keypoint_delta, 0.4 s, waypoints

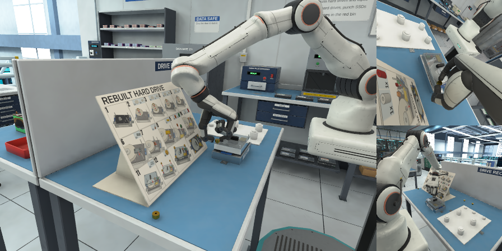R 122 317 778, 2 100 -1, 97 -2 25, 8, tips 27 46 154, 25 86 157, 9 64 89, -15 61 79, -31 60 72. Base. Camera 369, 1 31 95, 100 -4 0

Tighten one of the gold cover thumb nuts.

R504499498511501485482500531t499500500i500501500m500497510r501496507l500497505 B500500500
